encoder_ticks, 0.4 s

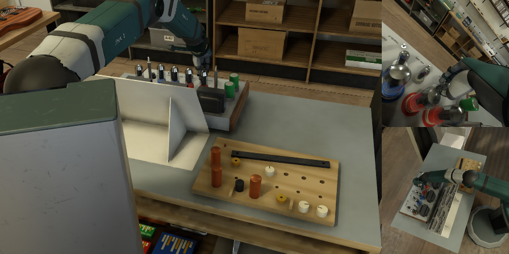R joints 33 78 48 16 0, 707 -400 116, 0 0 -100, 84 -54 1, 11, tips 15 33 124, 23 58 125, 6 61 125. Torso joints 789. Base. Camera -492 -138 767, 80 -14 -59, -20 -98 -3
2422,2938,2599,2230,2047,11,15,33,124,23,58,125,6,61,125,789,0,0,2048

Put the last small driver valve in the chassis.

2424,2954,2577,2241,2045,0,18,58,114,21,45,120,6,48,119,788,0,0,2048
